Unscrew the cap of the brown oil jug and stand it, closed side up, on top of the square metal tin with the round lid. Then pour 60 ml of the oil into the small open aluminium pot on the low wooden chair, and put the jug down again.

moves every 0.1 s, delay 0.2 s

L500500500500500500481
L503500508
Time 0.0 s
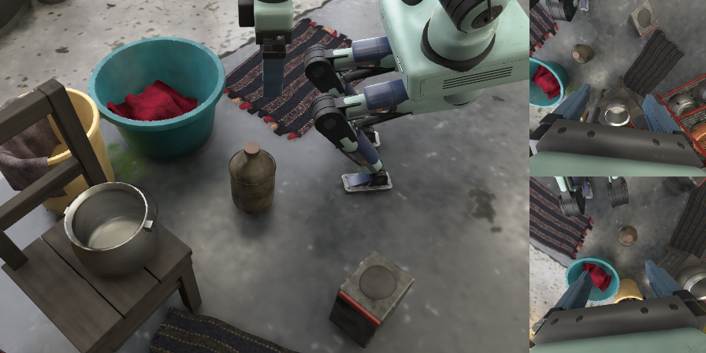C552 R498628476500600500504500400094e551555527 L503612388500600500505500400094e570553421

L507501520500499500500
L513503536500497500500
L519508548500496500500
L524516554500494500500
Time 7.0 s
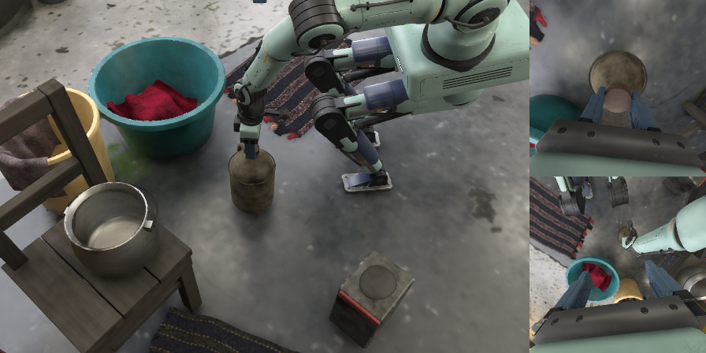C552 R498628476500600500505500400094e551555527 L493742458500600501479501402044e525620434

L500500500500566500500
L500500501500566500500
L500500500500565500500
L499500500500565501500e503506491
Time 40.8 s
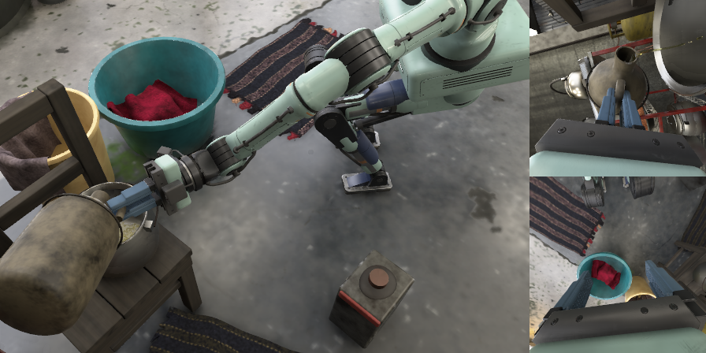C552 R493628502500600500505500400094e554552542 L434664356418498443521592467014e540620404

hold
hold
hold
hold
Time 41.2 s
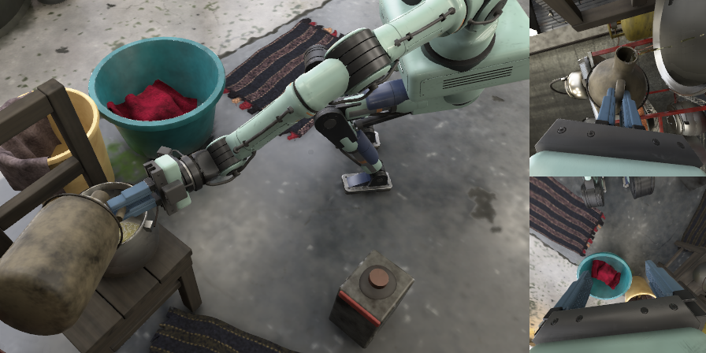C552 R493628502500600500505500400094e554552542 L434664356418498443521592467014e540620404

hold
hold
hold
hold
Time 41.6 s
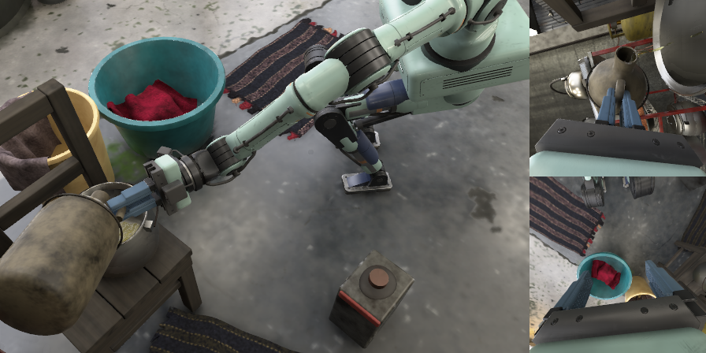C552 R493628502500600500505500400094e554552542 L434664356418498443521592467014e540620404

hold
hold
hold
hold
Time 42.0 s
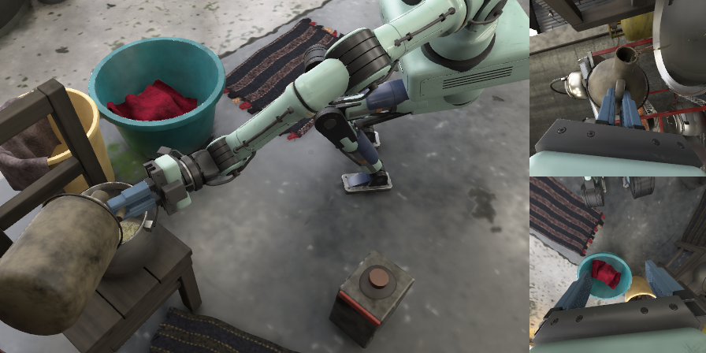C552 R493628502500600500505500400094e554552542 L434664356418498443521592467014e540620404

hold
hold
hold
hold
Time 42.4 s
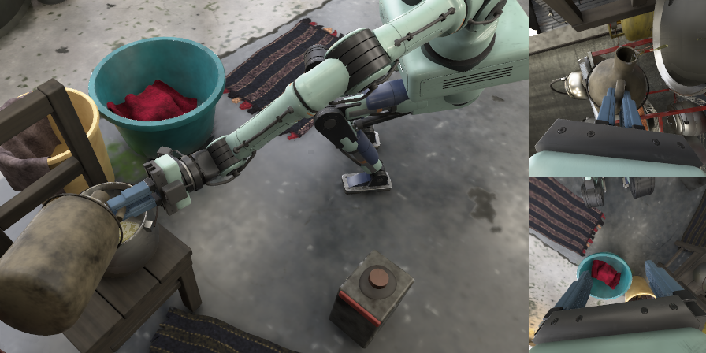C552 R493628502500600500505500400094e554552542 L434664356418498443521592467014e540620404

hold
hold
hold
hold
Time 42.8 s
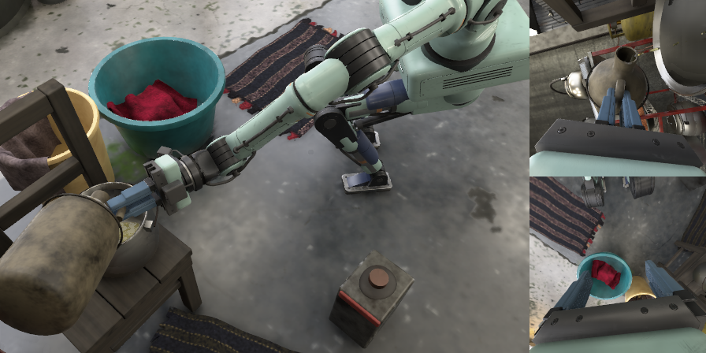C552 R493628502500600500505500400094e554552542 L434664356418498443521592467014e540620404

hold
hold
hold
hold
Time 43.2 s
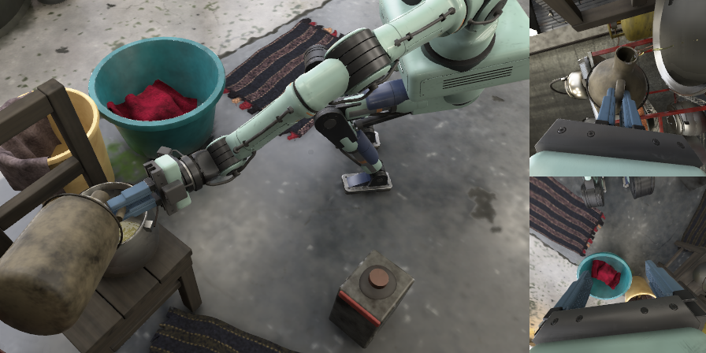C552 R493628502500600500505500400094e554552542 L434664356418498443521592467014e540620404

hold
hold
hold
hold
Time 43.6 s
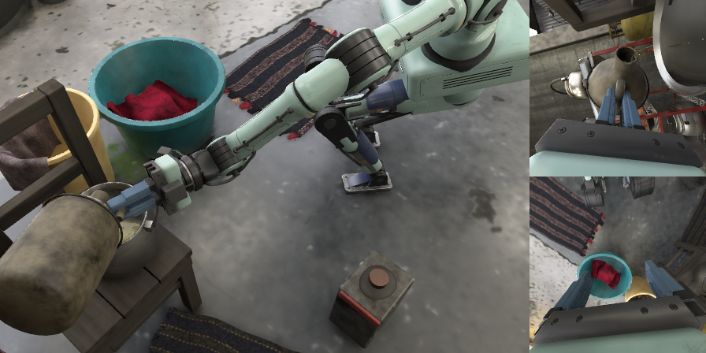C552 R493628502500600500505500400094e554552542 L434664356418498443521592467014e540620404

hold
hold
hold
hold
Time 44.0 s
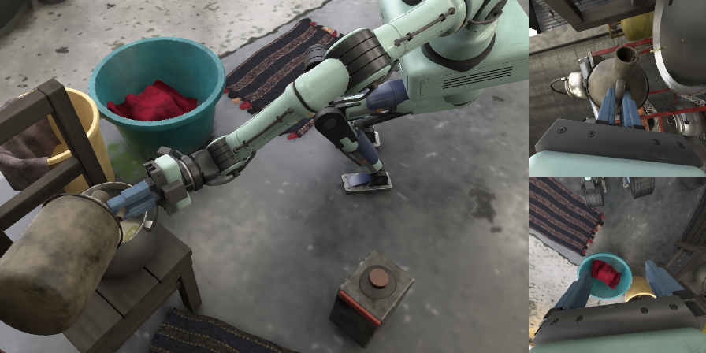C552 R493628502500600500505500400094e554552542 L434664356418498443521592467014e540620404

hold
hold
hold
hold
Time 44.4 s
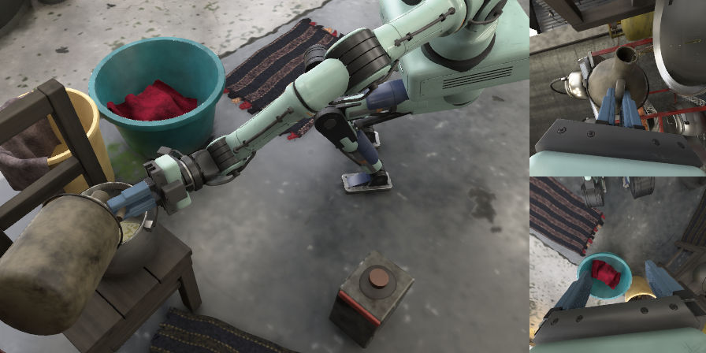C552 R493628502500600500505500400094e554552542 L434664356418498443521592467014e540620404

hold
hold
hold
hold
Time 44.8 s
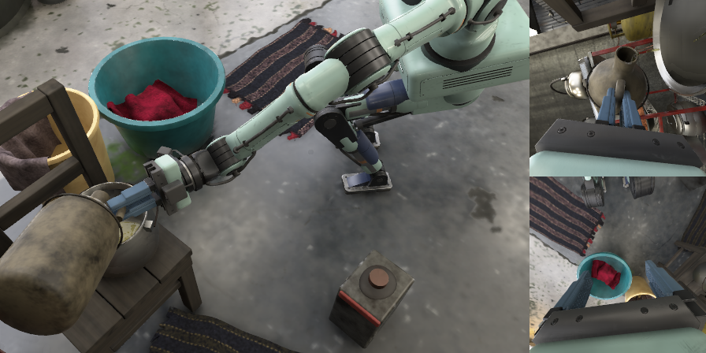C552 R493628502500600500505500400094e554552542 L434664356418498443521592467014e540620404

hold
hold
hold
hold
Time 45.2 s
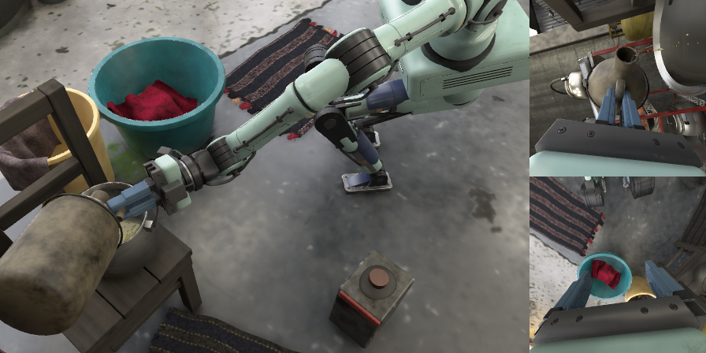C552 R493628502500600500505500400094e554552542 L434664356418498443521592467014e540620404

hold
hold
L500498500498500501500
hold
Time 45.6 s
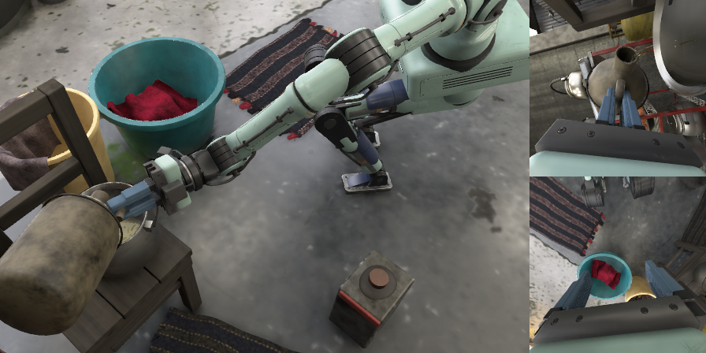C552 R493628502500600500505500400094e554552542 L434664356418498443521592467014e540620404

L500498500497500502500
hold
hold
L501498500499500501500
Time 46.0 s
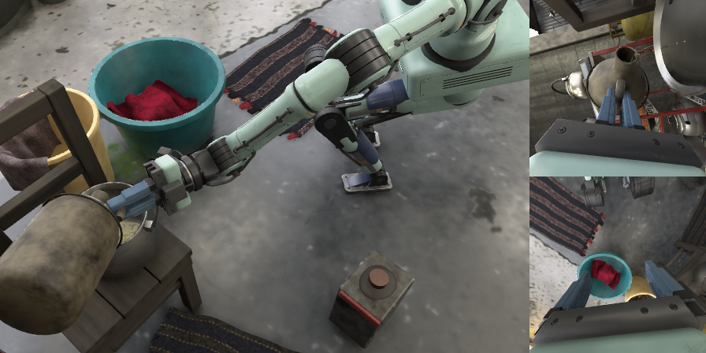C552 R493628502500600500505500400094e554552542 L434663356418497443521592466014e540620404

hold
hold
hold
hold
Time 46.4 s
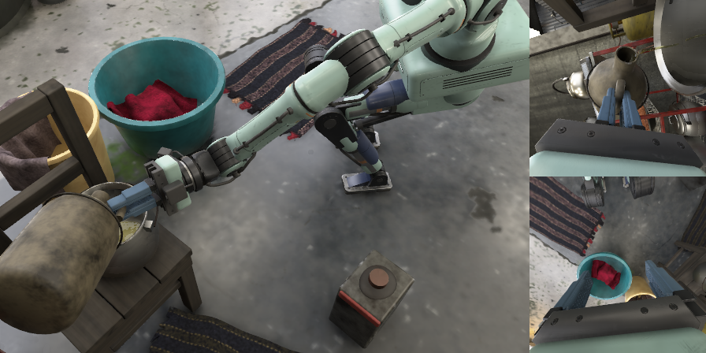C552 R493628502500600500505500400094e554552542 L435663356418496443520592465014e540620404

hold
hold
hold
hold
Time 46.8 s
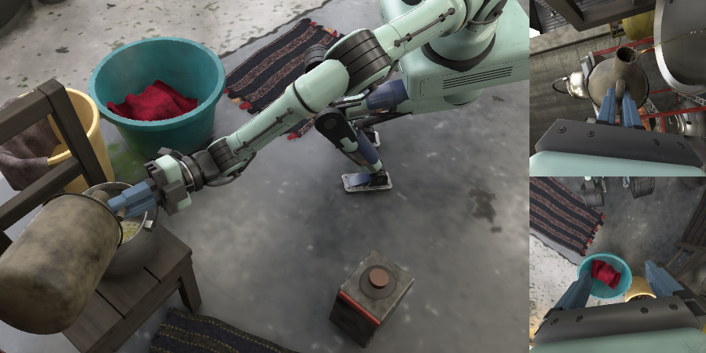C552 R493628502500600500505500400094e554552542 L435663356418496443520592465014e540620404

hold
hold
hold
hold
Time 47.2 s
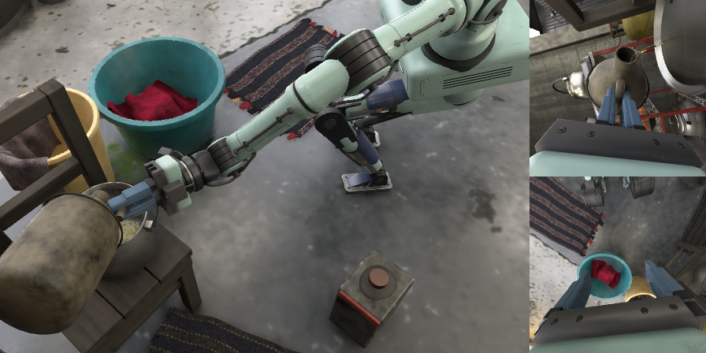C552 R493628502500600500505500400094e554552542 L435663356418496443520592465014e540620404

hold
L500498500500500501500
L499496498505500500500
L499493497511500499500
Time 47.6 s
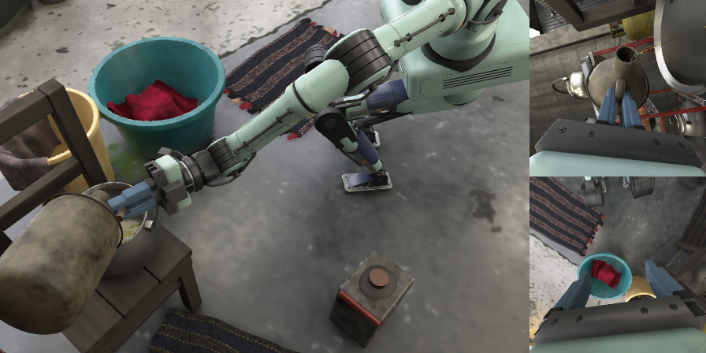C552 R493628502500600500505500400094e554552542 L435663356418496443520592465014e540620404

L499491495515500499500
L500489495516500499500
L499490495516500499500
L500490494516500499500
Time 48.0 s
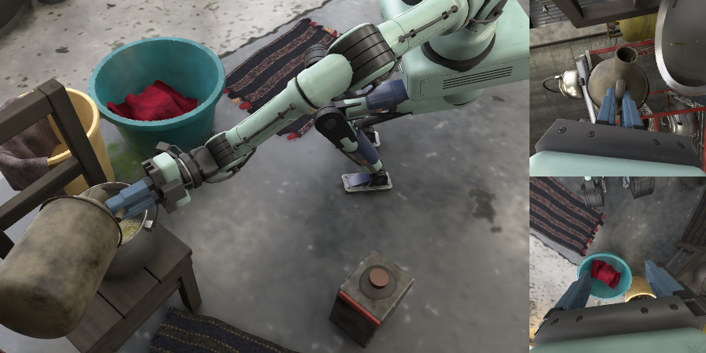C552 R493628502500600500505500400094e554552542 L434662355418506443522595478014e542614402

L504490491516500499500
L512490487516500499500
L528495479513500499500
L545500472510499500500
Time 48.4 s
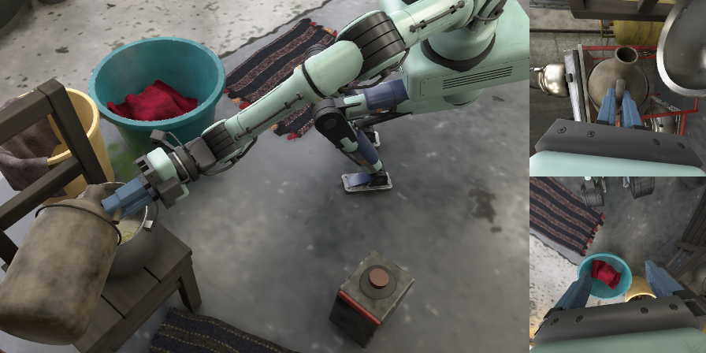C552 R493628502500600500505500400094e554552542 L435659352418519445524597499014e545606400

L557510471508499500500
L563516475509500499500
L564524483510500497500
L565529491512501495500
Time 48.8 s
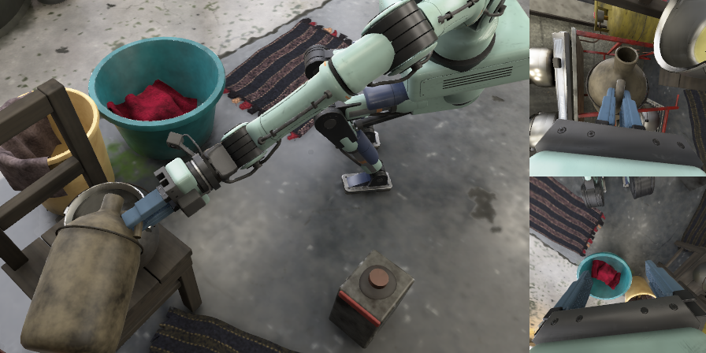C552 R493628502500600500505500400094e554552542 L447659345419527448525596512014e553600394

L563536502514502492500
L561540511516503490500
L556543521517504489500
L551544528517505488500
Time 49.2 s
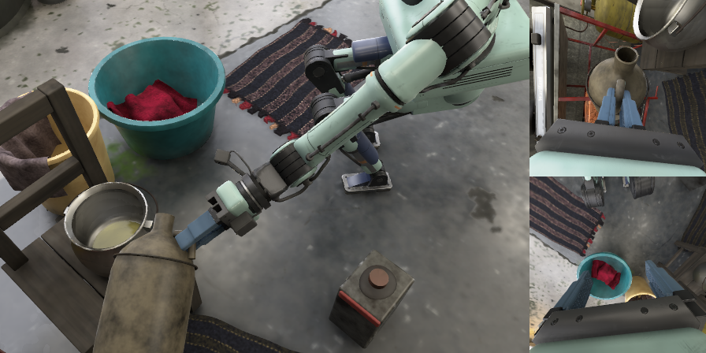C552 R493628502500600500505500400094e554552542 L469669342420540455531591526014e568594386

L545544535517506488500
L540543539517507487500
L534541543518508487500
L529540546518508488500
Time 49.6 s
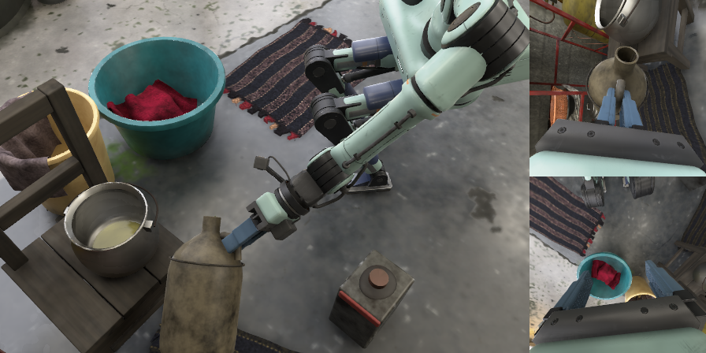C552 R493628502500600500505500400094e554552542 L487683350425559470545578543014e578592382

L525539550517509488500
L521538552517510489500
L517536555517512489500
L514535557518512490500
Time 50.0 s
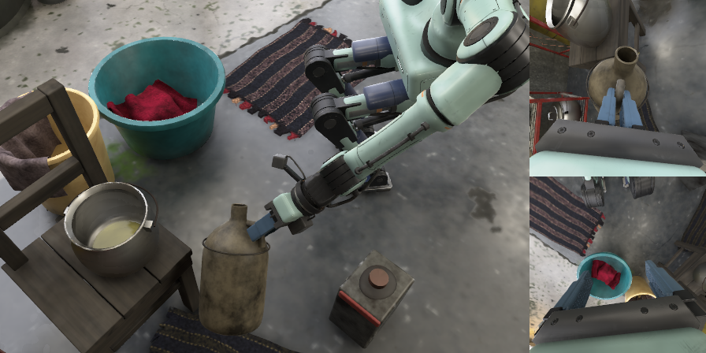C552 R493628502500600500505500400094e554552542 L497698366434575492560559554014e584597379

L511534559518512490500
L508534562517513491500
L505534564517513492500
L502534566517514493500
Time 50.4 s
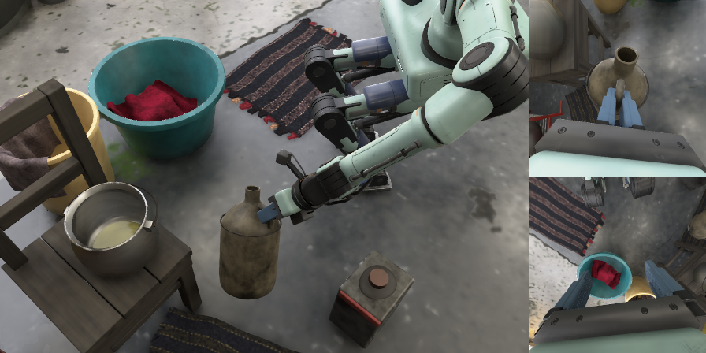C552 R493628502500600500505500400094e554552542 L502712388446582521576536555014e583609377

L499533567518514493500
L496532567517514494500
L494531567516514495500
L492532566515513496500
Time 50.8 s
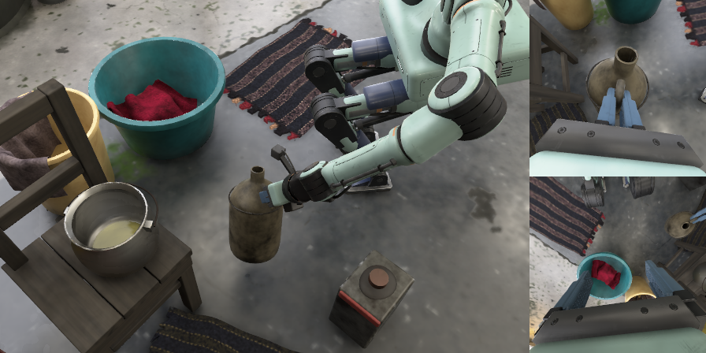C552 R493628502500600500505500400094e554552542 L503722407458580543586520548014e578620378

L491533564515513497500
L490534559513512497500e475559531
L490533550511510498500e479554533
L492531540507508499500e480546533
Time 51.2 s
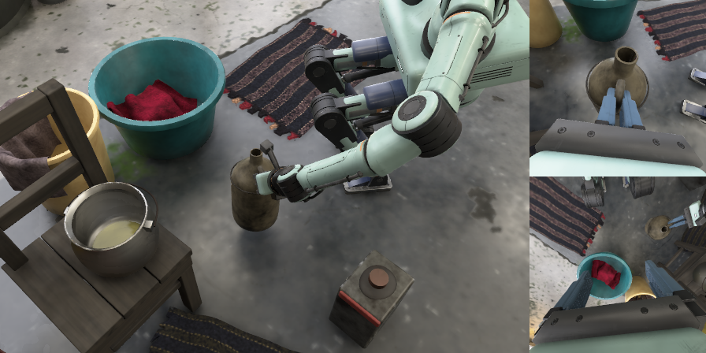C552 R493628502500600500505500400094e554552542 L500733429471572563593507536014e569637384

L494527528504505500500e484535529
L496524519502503500500e488527524
L497521510e491522519
L499519506e494519516
